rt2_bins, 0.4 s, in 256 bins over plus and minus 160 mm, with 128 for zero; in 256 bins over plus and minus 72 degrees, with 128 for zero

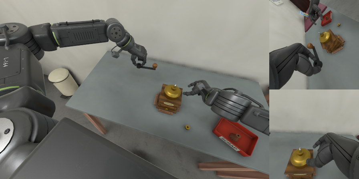R 489 -56 218, 17 56 -81, 97 -24 4, 24, tips 12 14 104, 12 65 105, 5 37 62, -8 34 54, -18 32 49. L 517 197 246, 16 6 -99, -36 93 -1, 10, tips 13 -22 104, 13 -52 105, 6 -37 53, -8 -36 47, -18 -35 43. Base. Camera 119 33 626, 53 25 -81, 43 -90 0

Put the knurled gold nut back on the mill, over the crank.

0 94 89 117 109 128 150 177 128 128 128 128 128 128 128 128 128 128 128 129 128 128 128 130 55 128 126 128 118 255 128 128 128 128 128 128 128 128 128 128 128 128 128 128 128 128 128 128
